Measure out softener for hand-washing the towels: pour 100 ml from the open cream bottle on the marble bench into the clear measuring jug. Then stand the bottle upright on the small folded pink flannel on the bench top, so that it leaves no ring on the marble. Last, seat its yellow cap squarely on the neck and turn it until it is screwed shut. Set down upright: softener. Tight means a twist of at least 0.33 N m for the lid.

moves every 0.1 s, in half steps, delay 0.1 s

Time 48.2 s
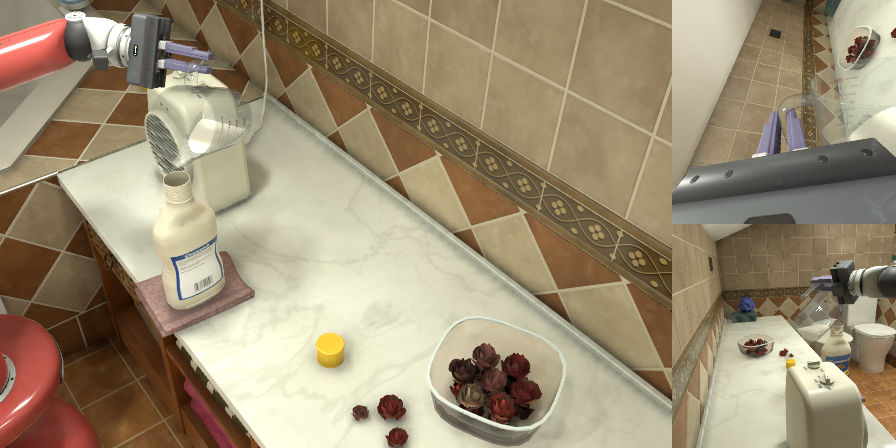C541 R450642513595504469483590460010e332649471

hold
hold
hold
hold
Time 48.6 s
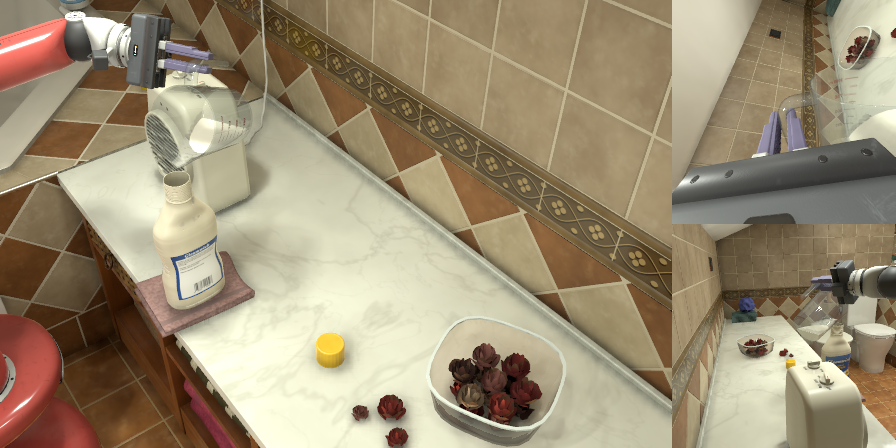C541 R450642513595504469483590460010e332649471

hold
hold
R503500503495500503500
R509504511488500504500
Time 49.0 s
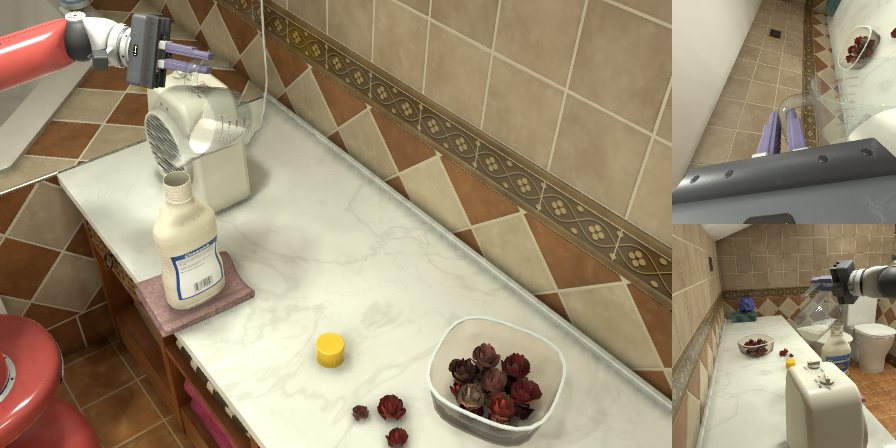C541 R451642513595504469483590459010e332649471

R516512522482500509500
R520518530478500510500
R529522535471500512500
R539524536468500513500
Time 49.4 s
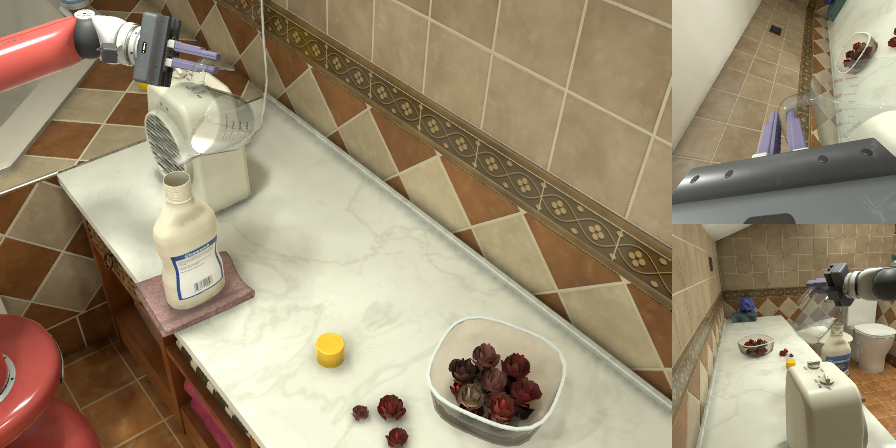C541 R455646519595506468476580445010e338650477

R550524533467498512500
R556524527467496512500
R564522517467494510500
R567520507467490510500
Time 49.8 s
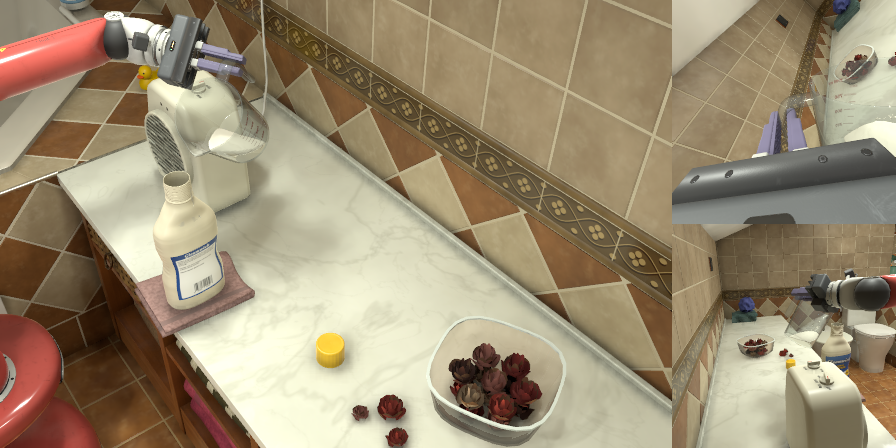C541 R467651525595507468471562427010e347653485

R571516496466486508500
R575512484468482506500
R576516479469480505500
R575522478469478505500
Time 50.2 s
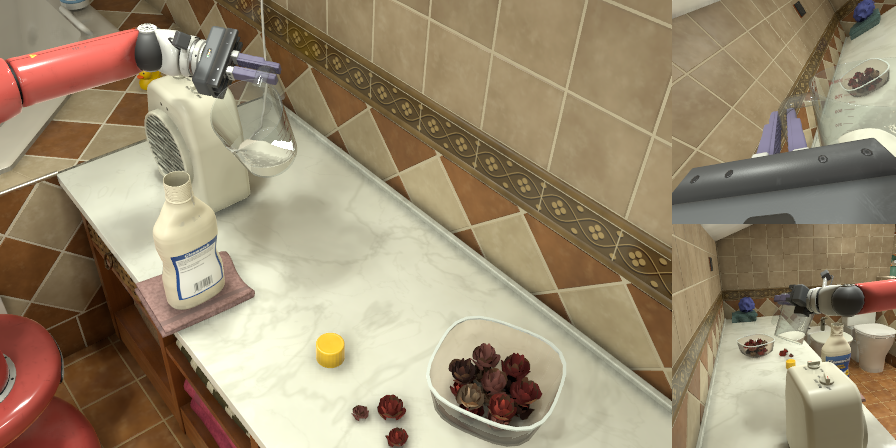C541 R482655523597506478477543412010e354655486

R570540485469478505500
R566558492471478505500
R558578504473480506500
R547590511475482505500
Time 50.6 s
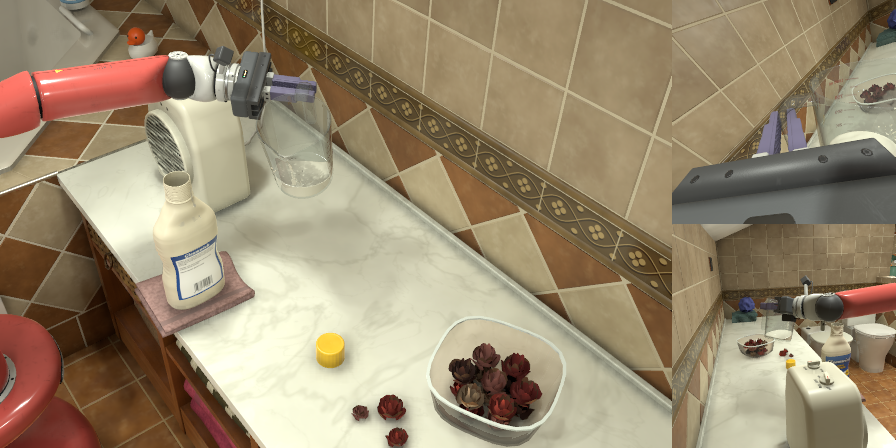C541 R495664522599506490489525404010e361657486

R536600518478484503500
R529602522482486503500
R524602525484488503500
R522602524485490501500
